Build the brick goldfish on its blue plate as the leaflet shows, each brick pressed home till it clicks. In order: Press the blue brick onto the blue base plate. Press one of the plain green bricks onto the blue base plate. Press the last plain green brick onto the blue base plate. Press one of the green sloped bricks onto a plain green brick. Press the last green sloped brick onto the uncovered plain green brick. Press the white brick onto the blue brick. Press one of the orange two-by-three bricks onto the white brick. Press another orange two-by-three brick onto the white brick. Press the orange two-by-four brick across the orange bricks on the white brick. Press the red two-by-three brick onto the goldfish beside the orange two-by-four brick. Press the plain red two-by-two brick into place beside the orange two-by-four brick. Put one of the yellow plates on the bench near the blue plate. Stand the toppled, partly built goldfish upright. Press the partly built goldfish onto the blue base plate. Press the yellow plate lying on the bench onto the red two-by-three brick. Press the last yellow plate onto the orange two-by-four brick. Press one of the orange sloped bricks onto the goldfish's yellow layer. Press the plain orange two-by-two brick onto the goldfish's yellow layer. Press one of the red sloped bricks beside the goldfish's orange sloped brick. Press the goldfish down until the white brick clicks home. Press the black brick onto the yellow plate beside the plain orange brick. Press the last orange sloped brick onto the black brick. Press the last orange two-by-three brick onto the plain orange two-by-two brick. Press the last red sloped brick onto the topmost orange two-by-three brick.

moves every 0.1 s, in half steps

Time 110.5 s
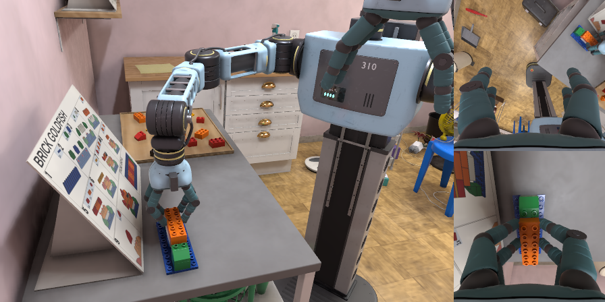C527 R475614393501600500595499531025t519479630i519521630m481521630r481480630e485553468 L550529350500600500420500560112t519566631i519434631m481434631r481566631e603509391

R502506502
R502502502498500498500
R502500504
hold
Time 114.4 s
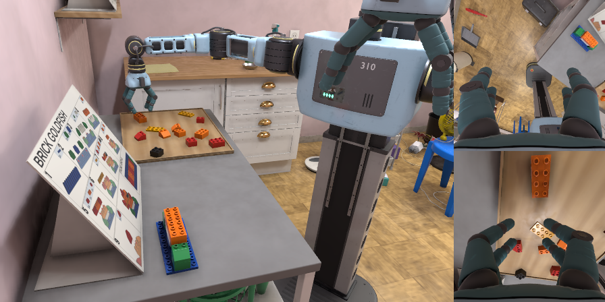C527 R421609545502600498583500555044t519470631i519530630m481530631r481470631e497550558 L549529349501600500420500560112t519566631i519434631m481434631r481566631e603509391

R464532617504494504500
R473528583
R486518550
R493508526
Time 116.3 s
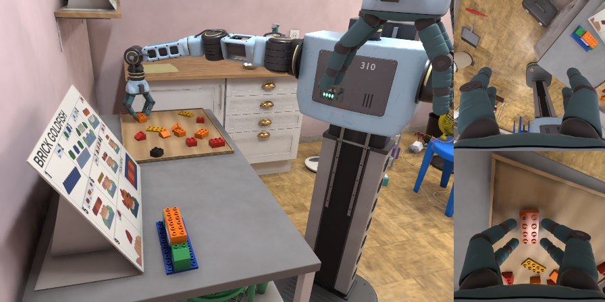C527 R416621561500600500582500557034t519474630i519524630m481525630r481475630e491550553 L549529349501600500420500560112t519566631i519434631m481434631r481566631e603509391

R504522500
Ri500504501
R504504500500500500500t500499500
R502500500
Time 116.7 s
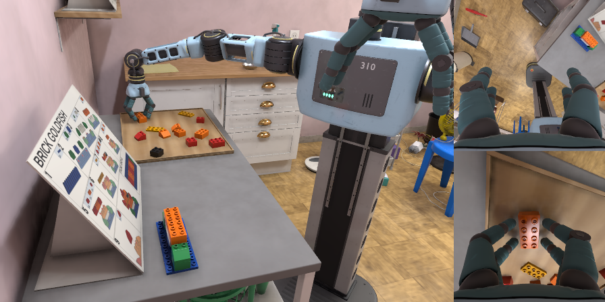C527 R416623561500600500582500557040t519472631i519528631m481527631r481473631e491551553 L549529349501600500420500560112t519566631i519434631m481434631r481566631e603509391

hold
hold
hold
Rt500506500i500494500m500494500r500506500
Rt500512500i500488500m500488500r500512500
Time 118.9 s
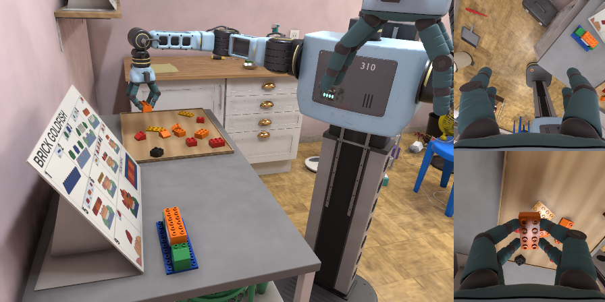C527 R430599527499600501582501557025t519480630i519521631m481521631r481480631e500549561 L550529349501600500420500560112t519566631i519434631m481434631r481566631e603510391

R582472327e467498473
R582476325498502498500
R582482325
R582486323
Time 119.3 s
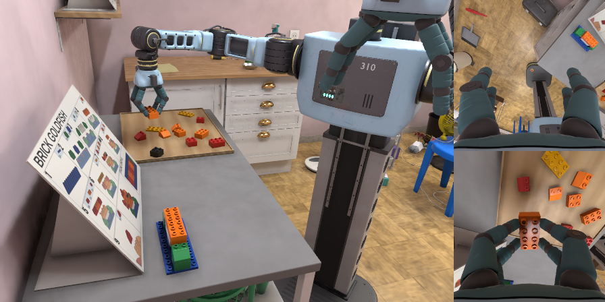C527 R442596500499600501582500557025t519480630i519521631m481521631r481480631e494549556 L550529349501600500420500560112t519566631i519434631m481434631r481566631e603510391

R582490323
R582492323
R584494325
R584498323
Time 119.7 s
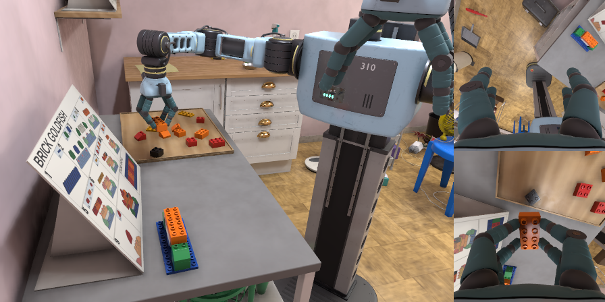C527 R453594473499600501582500557025t519480630i519521631m481521631r481480631e484548543 L549529349501600500420501560112t519566631i519434631m481434631r481566631e603510391

R584500323e440492364
R584502323e449490350
R582504323498502498500e461486343
R582506323498502500500
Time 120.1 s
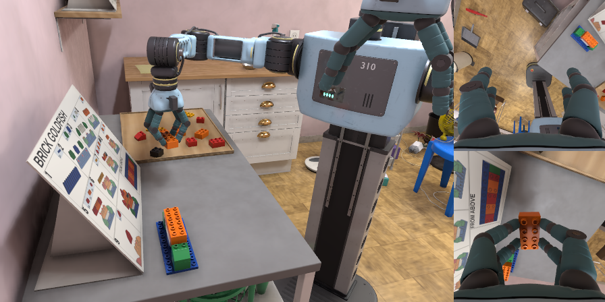C527 R465595446500600501583500556025t519480630i519521631m481521631r481480631e475547522 L549529349501600500420501560112t519566631i519434631m481434631r481566631e604509391

R582508325
R582510325
R584514325
R582518327
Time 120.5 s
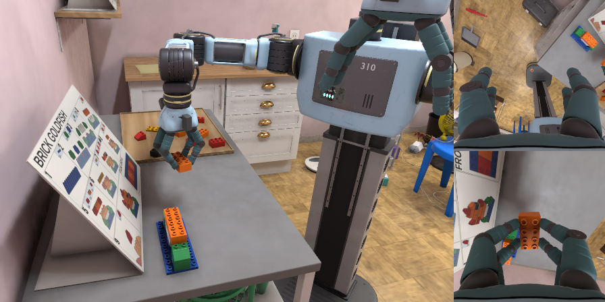C527 R477596419500600501583499556025t519480630i519521631m481521631r481480631e474546496 L549529349501600500420501560112t519566631i519434631m481434631r481566631e603509391

R577520336
R569524356
R556524388
R541524421t500518494i500469485
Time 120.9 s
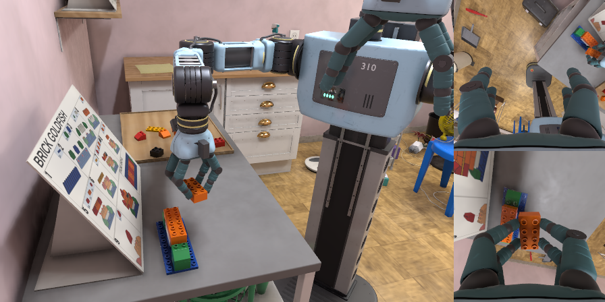C527 R487600396501600501583499556025t519480630i519521631m481521631r481480631e482547472 L550529349501600500420500560112t519566631i519434631m481434631r481566631e603509391

R526518453
hold
hold
R502500500498502500500
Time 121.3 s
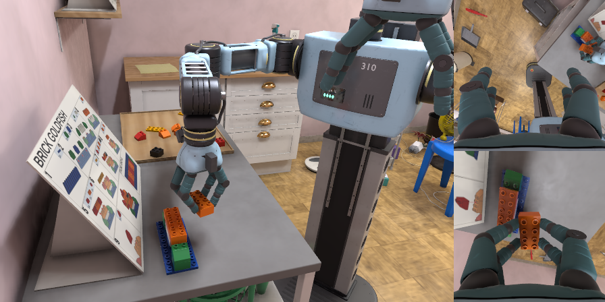C527 R490602390500600500583500556025t519480630i519521631m481521631r481480631e486548467 L550529349501600500420500560112t519566631i519434631m481434631r481566631e603509391

hold
hold
B501501499
B505507491
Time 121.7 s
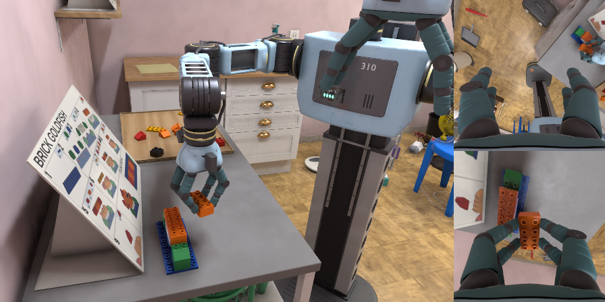C527 R490602390500600500583500555025t519480630i519521631m481521631r481480631e486548467 L549529349501600500420500560112t519566631i519434631m481434631r481566631e603509391

B512519477
B521532460
B529541449
B533546443
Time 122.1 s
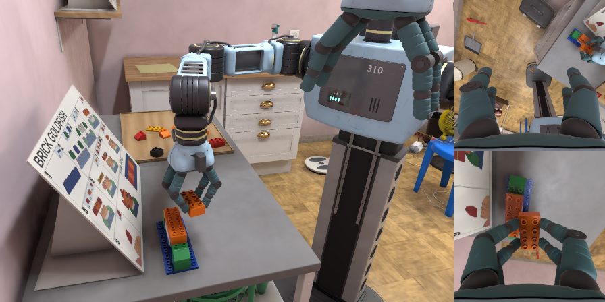C527 R485602389500600499589500546025t519480630i519521631m481521631r481480631e489548465 L541529342500600500426500568112t519566631i519434631m481434631r481566631e598510378

B533546443
B529540448
B522531460
B512518476
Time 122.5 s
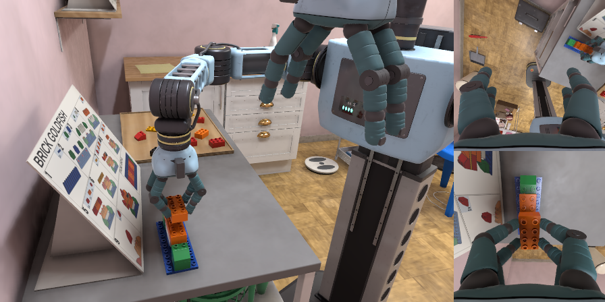C527 R478602385500600500594500533025t519480630i519521631m481521631r481480631e493548462 L526529331501600500437500578112t519566631i519434631m481434631r481566631e588509359

hold
hold
hold
R502500500
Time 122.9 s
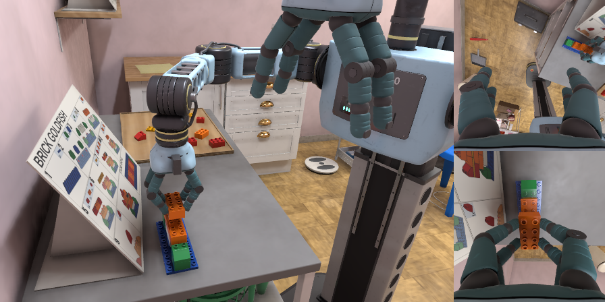C527 R477602387500600499595500532025t519480630i519521631m481521631r481480631e493548462 L524528332500600500438501579112t519566631i519434631m481434631r481566631e587509358

hold
hold
hold
hold
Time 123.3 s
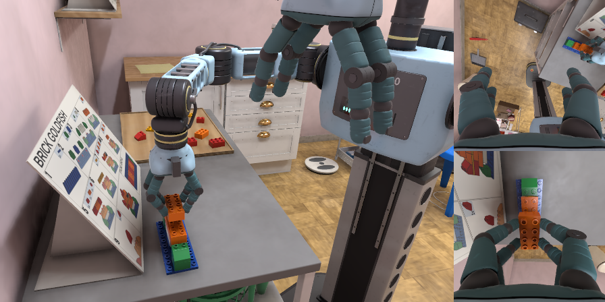C527 R477602386500600500595500532025t519480630i519521631m481521631r481480631e493548462 L524529331501600500438500579112t519566631i519434631m481434631r481566631e587509358

hold
hold
hold
R500514502500500498500
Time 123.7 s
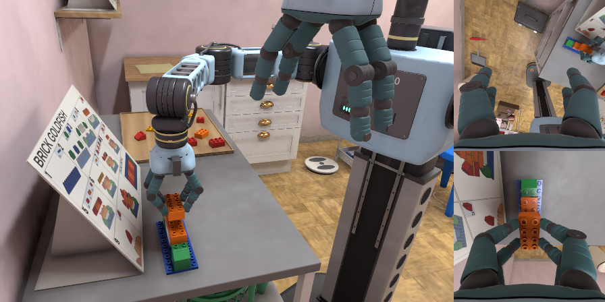C527 R477602387500600500595500532025t519480630i519521631m481521631r481480631e493548462 L524529331501600500438500579112t519566631i519434631m481434631r481566631e587509358

R501528506
R501534506
R501530506500500498500
hold
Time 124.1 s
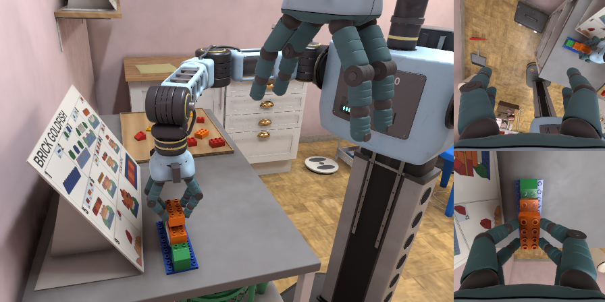C527 R477606387501600499595499532025t519480630i519521631m481521631r481480631e493550462 L524529331501600500438500579112t519566631i519434631m481434631r481566631e587509358

R502510501
hold
hold
hold
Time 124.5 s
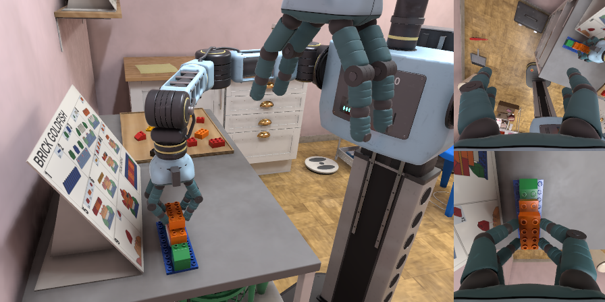C527 R477608387502600499595499532025t519480630i519521631m481521631r481480631e493551462 L524529331501600500438500579112t519566631i519434631m481434631r481566631e587509358

hold
hold
hold
R501498504
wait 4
R502500501500498500500
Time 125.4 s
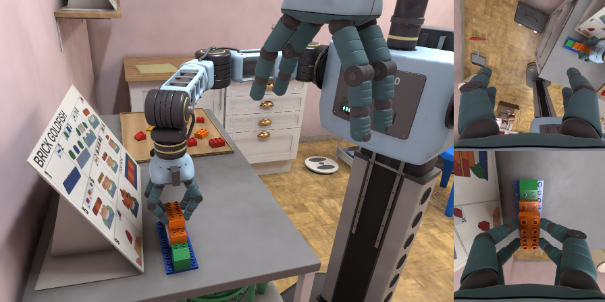C527 R477608387502600499595499532025t519480630i519521631m481521631r481480631e493551463 L524529331501600500438500579112t519566631i519434631m481434631r481566631e587509358

R502502500
R502504500
R502506501t500517493i500469484m500469484
R502506501
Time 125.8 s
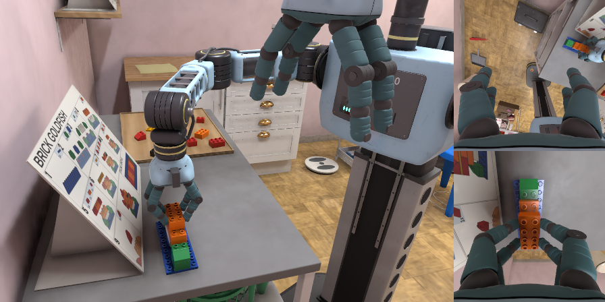C527 R477608387502600499595498532025t519479630i519521630m481521631r481479631e493551462 L524529331501600500438500579112t519566631i519434631m481434631r481566631e587509358

R502506501
R500514502
R500522502
R500528500502500500500
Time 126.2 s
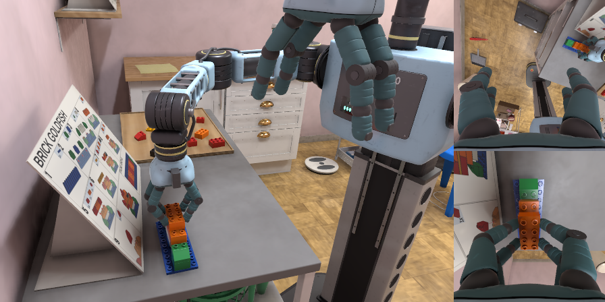C527 R477609387502600499595499532025t519479630i519520630m481520630r481479631e493551462 L525529332500600500438500579112t519566631i519434631m481434631r481566631e587509358

R500532500
Rt500519492i500471486m500470486
hold
R500516502
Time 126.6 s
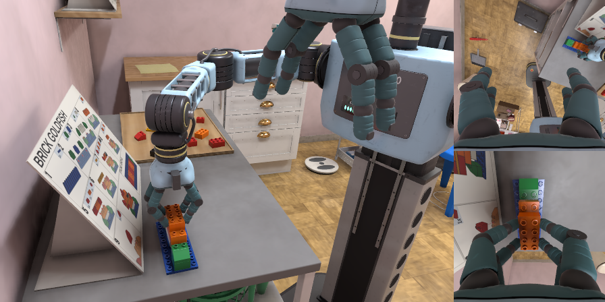C527 R477610387502600499595499532025t519479629i519521630m481521630r481480630e494552462 L525529332500600500438500579112t519566631i519434631m481434631r481566631e587509358

R500508502
R500502502
R500500502
R502500501
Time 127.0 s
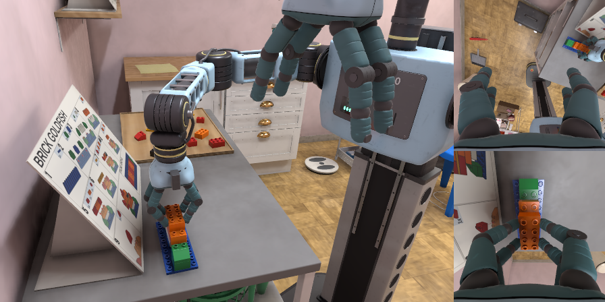C527 R477610387502600500595498532025t519480629i519521630m481521630r481480630e494552462 L524529331501600500438500579112t519566631i519434631m481434631r481566631e586510358

R502500501
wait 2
R502498501t500510497i500484494m500484494r500516494
Rt500501500i500501500m500501500r500501500
Rt500498500i500502500m500502500r500498500
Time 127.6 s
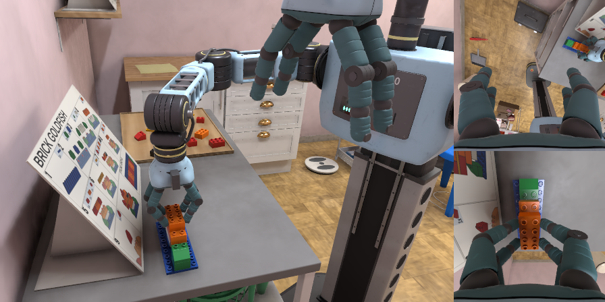C527 R477609387502600500595498532028t519479630i519523630m481523631r481478630e493551462 L524529331501600500438500579112t519566631i519434631m481434631r481566631e587509358

R502496501t500496500i500504500m500504500r500496500
R502488501t500493500i500506500m500506500r500493500
R503476503t500493501i500506500m500507500r500492500
R502446508500502502500t500496501m500505500r500495500
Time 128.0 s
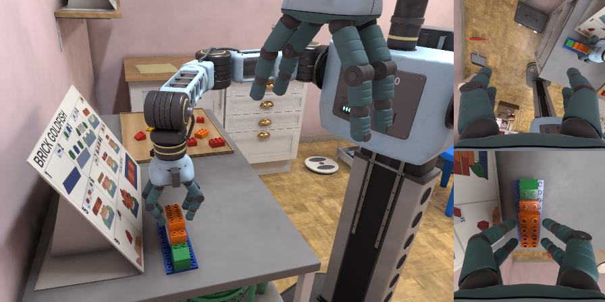C527 R477607387502600500595498532041t519471630i519528630m481529631r481472631e493551462 L524529331501600500438500579112t519566631i519434631m481434631r481566631e587509358

R504418518500506502500t500498501m500502500
R510400553500518500500i500501501
R516398595500532500500
R520420635500544500500
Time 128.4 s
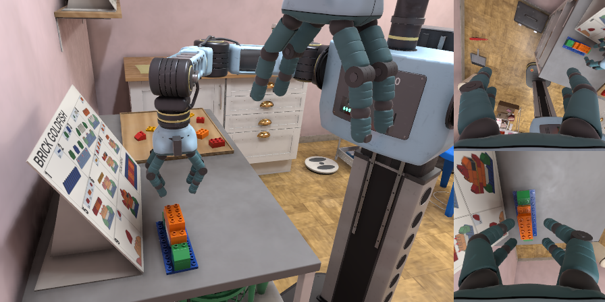C527 R478593395501600499597499523044t519470631i519530631m481530631r481470631e491545469 L524529331501600500438500579112t519566631i519434631m481434631r481566631e587509358

R524446663502554500500
R525474677502558500500
R529494682501560498500
R529508684503562497500
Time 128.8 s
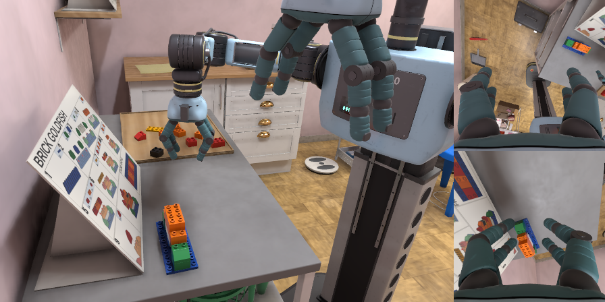C527 R481589421500600498600500493044t519470631i519530631m481530631r481470631e490544494 L524529332501600500438500579112t519566631i519434631m481434631r481566631e587509358

R531518684503562497500
R531526684503562497500
R531532684503560497500
R531538684503560497500
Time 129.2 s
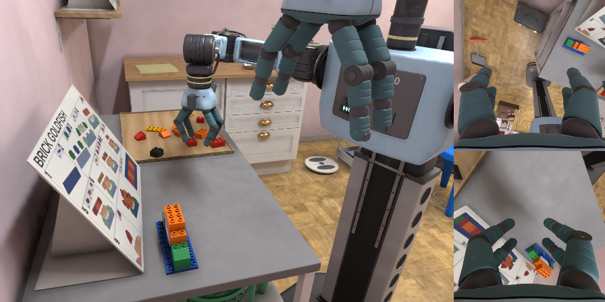C527 R485593450500600498592500461044t519470631i519530631m481530631r481470631e499547522 L524529332501600500438500579112t519566631i519434631m481434631r481566631e587509358

R531544684503560497500
R532548681503560497500e649508633
R532552681504560499500e663506616
R532556681504560499500e672504595
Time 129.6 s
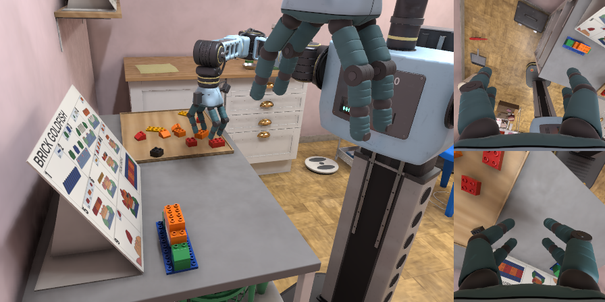C527 R489600477500600499576499434044t519470631i519530631m481530631r481470631e521548544 L524529332501600500438500579112t519566631i519434631m481434631r481566631e586510358

R534558677504558499500e676502574
R533560665504554499500e662500550
R530560645502548500500
R523554614502538500500
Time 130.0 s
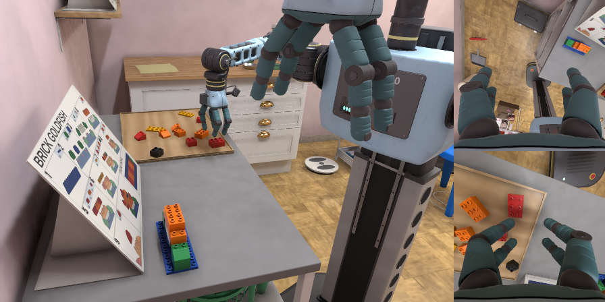C527 R493609502500600499554499416044t519470631i519530631m481530631r481470631e547548554 L524529332501600500438500579112t519566631i519434631m481434631r481566631e586510358

R517544580502526500500
R511530547502516500500
hold
R504506509
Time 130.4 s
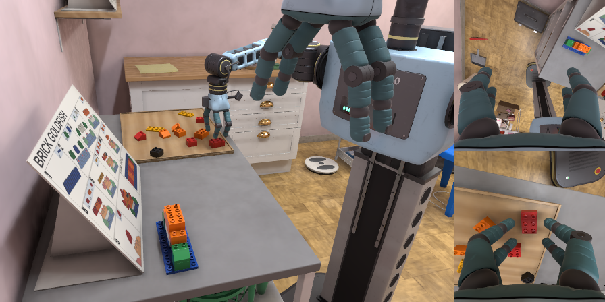C527 R495614510500600500547500412044t519470631i519530631m481530631r481470631e556547555 L524529332501600500438500579112t519566631i519434631m481434631r481566631e586510358

hold
hold
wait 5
R503514497t500502500i500496499m500497500r500503500
R503530497t500507499i500489498m500490499r500510499
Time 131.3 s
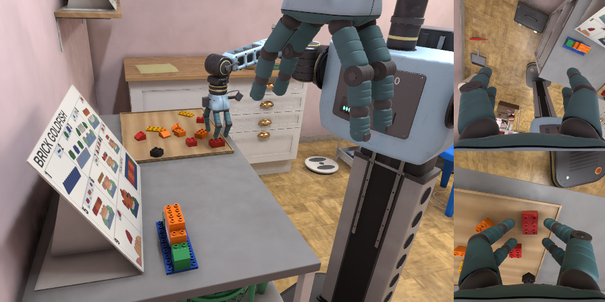C527 R495615510500600500546500411043t519471631i519529631m481529631r481471631e556547555 L524529332501600500438500579112t519566631i519434631m481434631r481566631e586510358

R503542497t500503500i500495499m500496500r500504500
R502544500t500499501i500502501m500501501r500499501e488504501
R504534499t500497501i500505501m500504501r500496501
R502522500
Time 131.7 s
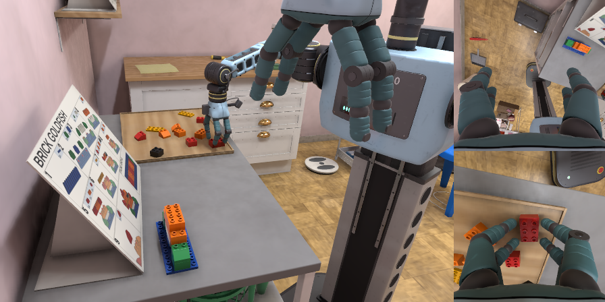C527 R495621510500600500546500411038t519472631i519526631m481526631r481474631e554547554 L524529332501600500438500579112t519566631i519434631m481434631r481566631e586510358

hold
R502504501
hold
hold
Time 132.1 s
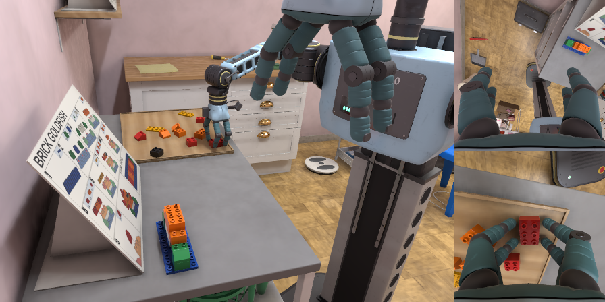C527 R495623510500600500546500411040t519472631i519528631m481528631r481473631e554548554 L524529332501600500438500579112t519566631i519434631m481434631r481566631e586510358

hold
Rt500507500i500494500m500494500r500506500
Rt500513500i500488500m500488500r500512500
Rt500507500i500494500m500494500r500506500
Rt500505498i500491497m500491497r500509497
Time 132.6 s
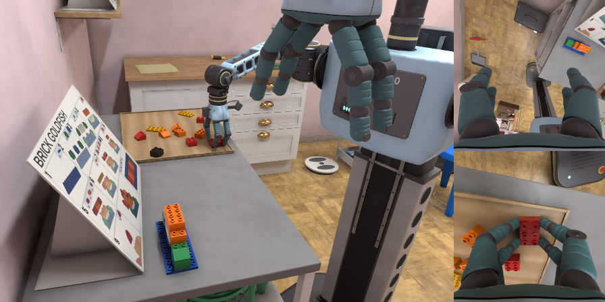C527 R495623510500600500546500411028t519479632i519523632m481522632r481478632e554548554 L524529332501600500438500579112t519566631i519434631m481434631r481566631e586510358

Rt500512495i500479492m500479492r500520492
Rt500520491i500469485m500469485r500531485
Rt500520491i500469485m500469485
hold
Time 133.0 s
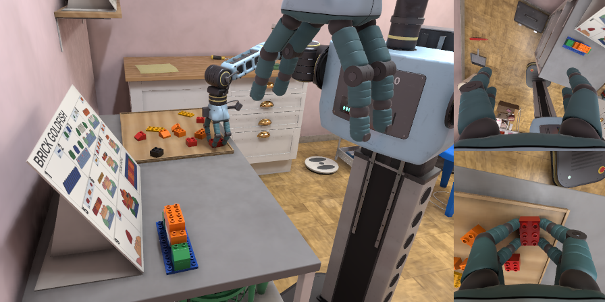C527 R495623510500600500546500411025t519480630i519521631m481521631r481479631e554548554 L524529332501600500438500579112t519566631i519434631m481434631r481566631e586510358

hold
R503474493500498500500
R500448484500496500500
R496424448500484500500
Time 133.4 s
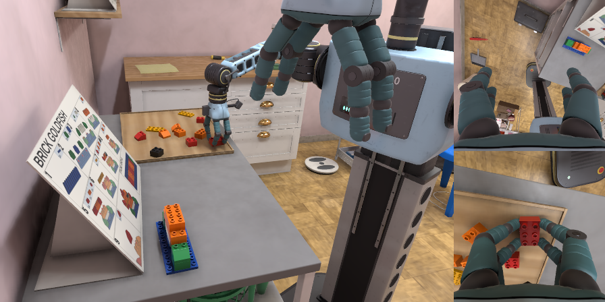C527 R495620509500600500547500412025t519480630i519521631m481521631r481480631e554547554 L524529332501600500438501579112t519566631i519434631m481434631r481566631e586510358

R493414409500474500500e430510492
R488418369500462500500e384512480
R486430343500454500500e349512462
R484444327500450500500
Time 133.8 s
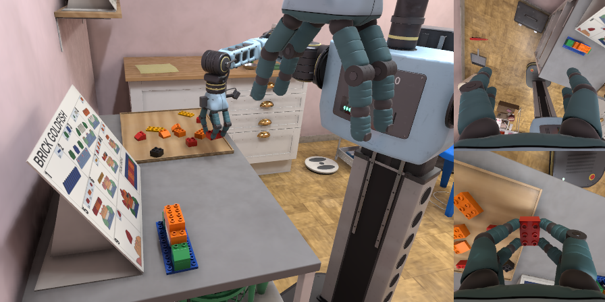C527 R493608493500600500561500420025t519480630i519521631m481521631r481480631e541549552 L524529332501600500438501579112t519566631i519434631m481434631r481566631e586510358

R484454321500446500500
R485462316500446500500
R487468316498446500500
R489474314498446500500
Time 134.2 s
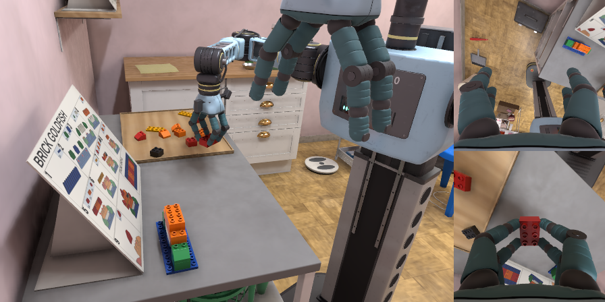C527 R489602466501600501580500440025t519480630i519521631m481521631r481480631e513548538 L524529332501600500438501579112t519566631i519434631m481434631r481566631e587509358

R489478314498444500500
R489482314498444500500
R489484314496444501500e417490324
R489488316496446501500e437486322
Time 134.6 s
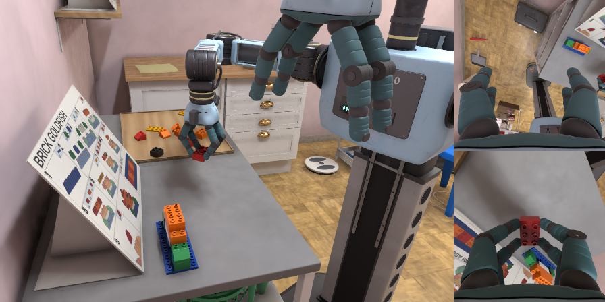C527 R487599438501600502594500466025t519480630i519521631m481521631r481480631e495547513 L524529332500600500438501579112t519566631i519434631m481434631r481566631e587509358

R489490316496446501500
R490494317497446503500
R490496317497444503500
R490502317497444503500t500518493
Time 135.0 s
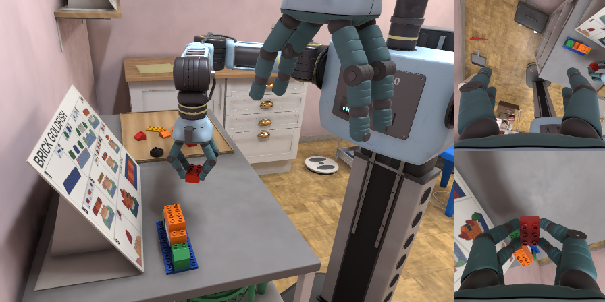C527 R484598410501600501600499494025t519480630i519521631m481521631r481480631e489546486 L524529331500600500438501579112t519566631i519434631m481434631r481566631e587509358

R489506322497446503500
R490510336497450503500
R491514356497456503500
R495518390497464503500
